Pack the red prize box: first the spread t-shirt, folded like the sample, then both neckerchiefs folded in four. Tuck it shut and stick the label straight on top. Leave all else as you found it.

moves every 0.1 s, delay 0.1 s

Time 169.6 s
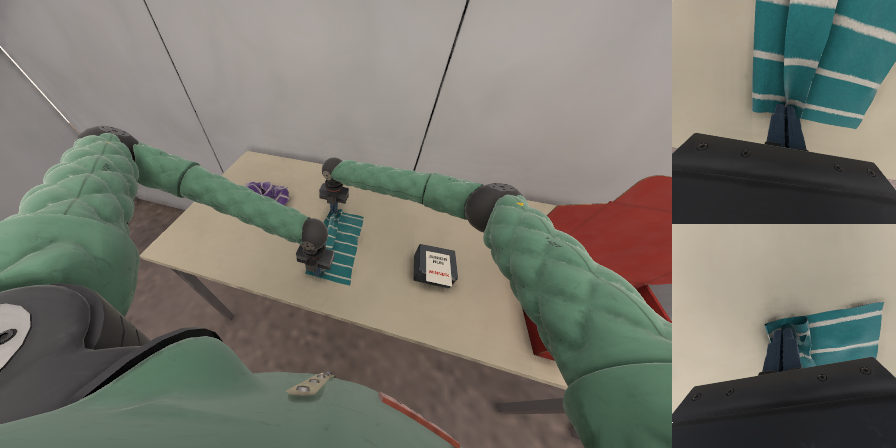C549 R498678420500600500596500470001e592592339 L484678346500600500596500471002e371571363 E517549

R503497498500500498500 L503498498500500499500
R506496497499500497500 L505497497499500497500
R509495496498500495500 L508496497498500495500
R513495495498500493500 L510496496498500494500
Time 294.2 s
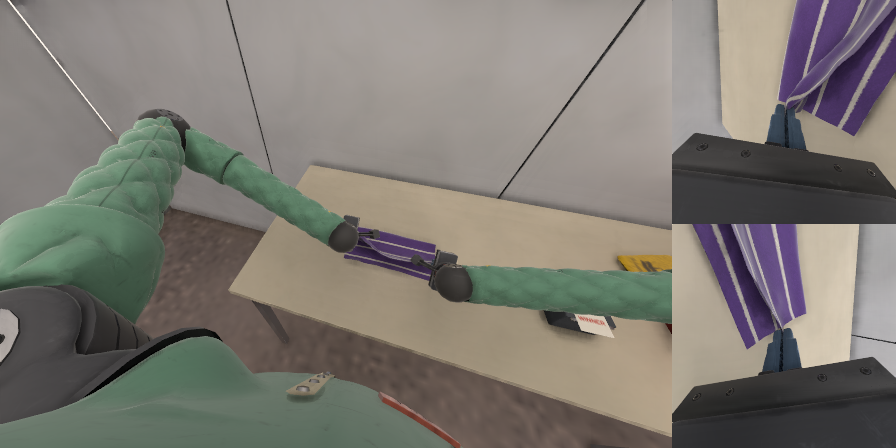C549 R581665348521570568521429567001e679578270 L515662381521570568479572433002e396568377 E517549

R496516489505500498500 L495519487505500498500
R496515491504500499500 L496517490504500499500
R497513492503500499500 L496516490503500499500
R497509494502500499500e497508503 L497512492
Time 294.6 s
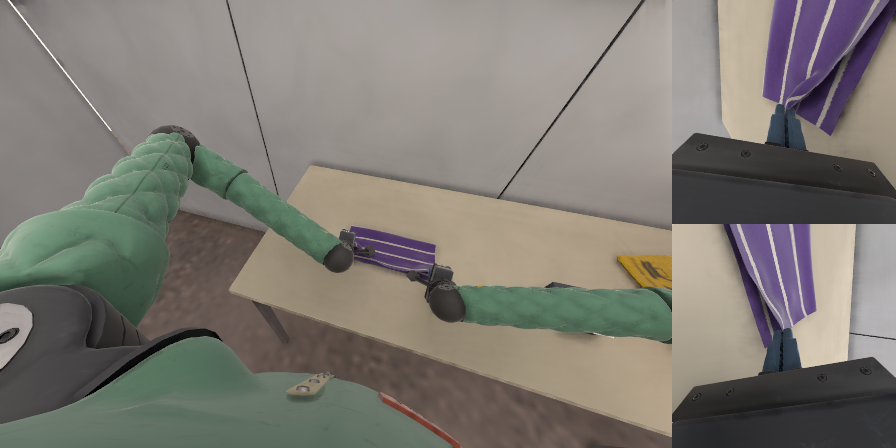C549 R580671344523565573519424562001e677586269 L513670376523564573481576438002e398577377 E517549

R498505496e497503504 L498507495501500500500
R499502497501500500500e498501503 L498502497501500500500
L499500498
hold
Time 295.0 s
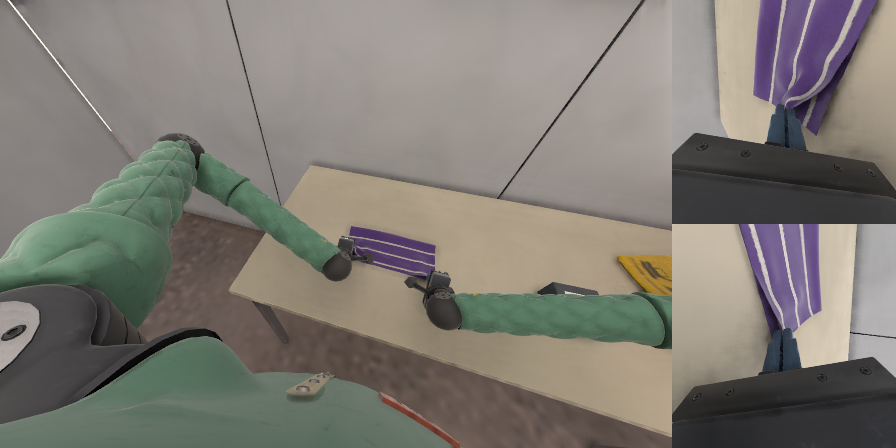C549 R579675341523562575519422559001e676588270 L513675373523562575482578441002e398581376 E517549

hold
R499499499501500499500 L497499494501500499500
R499499499502500499500 L495500490502500499500e502504499
L496500492
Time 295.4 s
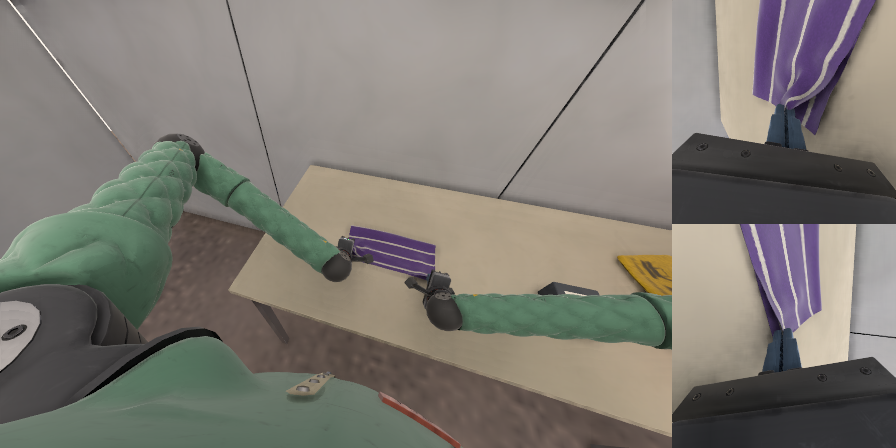C549 R579675341523562575518422559001e676589270 L513675373523562575482578441002e398582376 E517549

R499498499
L499499499
hold
R499498499500500500515 L499498499500500500516
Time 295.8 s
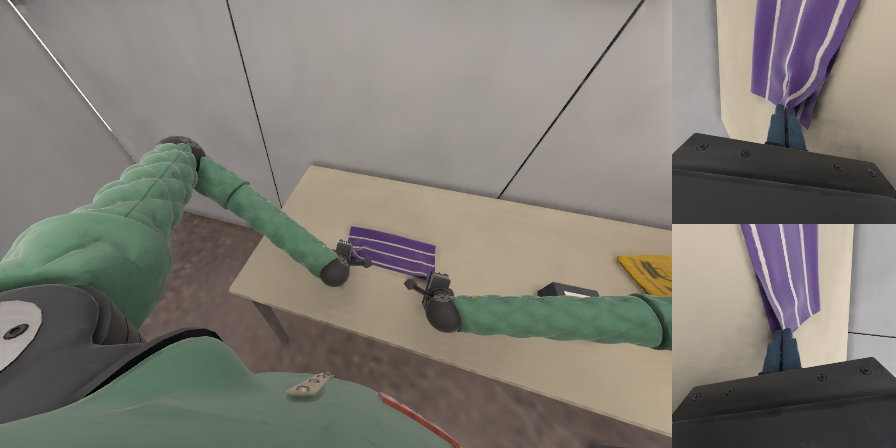C549 R579675341524561576518421558001e676589270 L511675371524561576482579442002e398582376 E517549

L498498496
R499497498 L497498493
R499497497 L495498491
R499497495 L495498489
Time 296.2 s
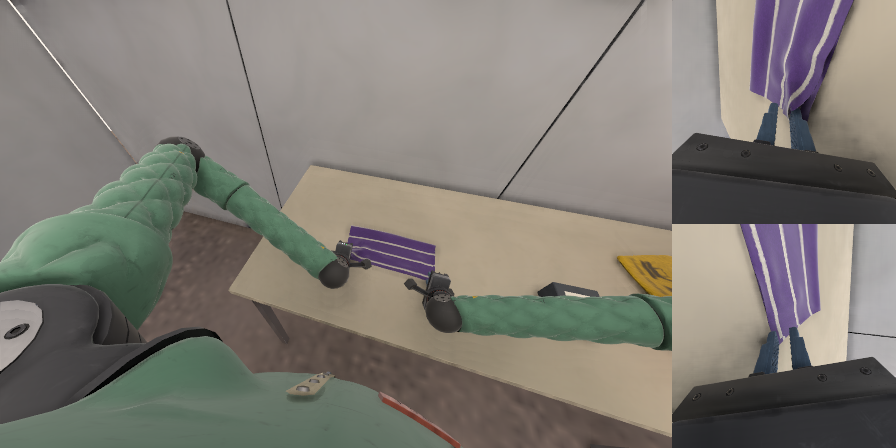C549 R579675341524561576518421558016e676589270 L511675369524561576482579442018e398583376 E517549

R498497490 L494497485e493512494
R497495487 L493496483e488518490
R495491485 L493492481499500500500e490512492
R495487485498500500500 L493488480498500500500e495503496
